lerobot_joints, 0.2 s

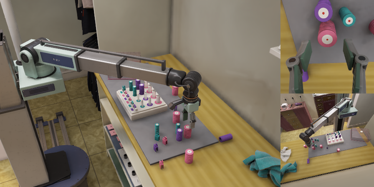R joints 49 92 217 217 0 -92 -49, 641 -670 963, 0 0 -100, -1 100 0, 53. Torso joints 668. Base. Camera 71 -1564 1854, 29 77 -57, 93 -37 -3
{"j1.pos": 48.6, "j2.pos": 92.1, "j3.pos": 217.2, "j4.pos": 217.2, "j5.pos": 0.1, "j6.pos": -92.1, "j7.pos": -48.9, "grip.pos": 55, "t1.pos": 668.4, "forward.pos": 0.0, "left.pos": 0.0, "turn_left.pos": 0.0}

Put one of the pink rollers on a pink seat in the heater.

{"j1.pos": 48.6, "j2.pos": 91.2, "j3.pos": 217.0, "j4.pos": 217.0, "j5.pos": 0.1, "j6.pos": -91.3, "j7.pos": -48.9, "grip.pos": 55, "t1.pos": 668.3, "forward.pos": 0.0, "left.pos": -0.1, "turn_left.pos": 0.0}
